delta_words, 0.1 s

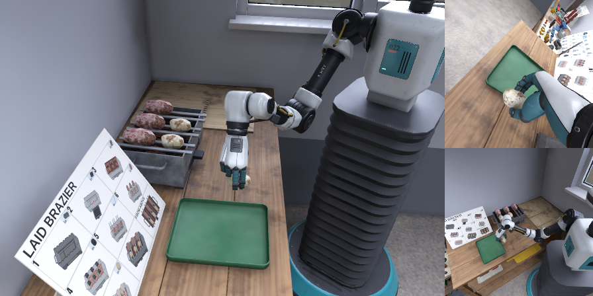R 71 661 805, 1 99 15, -9 15 -98, 40, tips 15 19 125, 24 74 125, 6 74 125, -10 41 57, -21 40 52. Base. Camera 1561, 2 57 82, 100 -3 0

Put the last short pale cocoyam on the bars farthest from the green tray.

R left 23 up 27 away 53 tipaway 2 close 15t501510498i500495499m500494499r499501499l500500500 B500500500
